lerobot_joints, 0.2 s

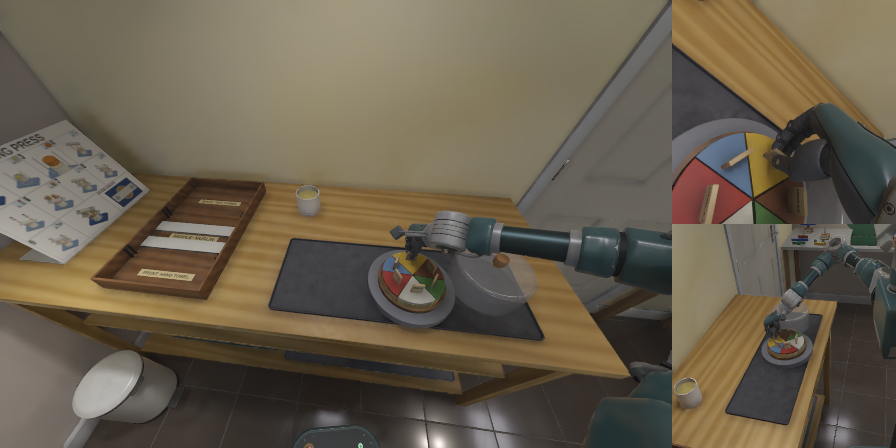R joints 99 65 -122 113 -134 52 -105, 528 -263 1062, -4 -1 -100, 99 -12 -4, 0, tips 15 39 125, 24 55 125, 6 54 126, -10 43 56, -22 41 51. Torso joints 876. Base. Camera 134 -11 1599, 70 -4 -71, -7 -100 0
{"j1.pos": 99.0, "j2.pos": 65.1, "j3.pos": -121.9, "j4.pos": 113.3, "j5.pos": -133.6, "j6.pos": 52.0, "j7.pos": -105.3, "grip.pos": 1, "thumb_x.pos": 15.2, "thumb_y.pos": 39.0, "thumb_z.pos": 124.9, "index_x.pos": 23.8, "index_y.pos": 55.0, "index_z.pos": 125.3, "middle_x.pos": 6.1, "middle_y.pos": 54.0, "middle_z.pos": 125.8, "ring_x.pos": -9.8, "ring_y.pos": 42.8, "ring_z.pos": 56.2, "little_x.pos": -21.7, "little_y.pos": 41.5, "little_z.pos": 51.3, "t1.pos": 875.7, "forward.pos": 0.0, "left.pos": 0.0, "turn_left.pos": 0.0}

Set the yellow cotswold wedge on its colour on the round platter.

{"j1.pos": 99.0, "j2.pos": 65.1, "j3.pos": -122.0, "j4.pos": 113.3, "j5.pos": -133.6, "j6.pos": 52.0, "j7.pos": -105.3, "grip.pos": 0, "thumb_x.pos": 15.2, "thumb_y.pos": 47.0, "thumb_z.pos": 122.4, "index_x.pos": 23.3, "index_y.pos": 51.0, "index_z.pos": 123.8, "middle_x.pos": 6.1, "middle_y.pos": 50.0, "middle_z.pos": 123.8, "ring_x.pos": -10.0, "ring_y.pos": 42.3, "ring_z.pos": 55.8, "little_x.pos": -21.4, "little_y.pos": 41.5, "little_z.pos": 51.3, "t1.pos": 875.6, "forward.pos": 0.0, "left.pos": 0.1, "turn_left.pos": 0.0}
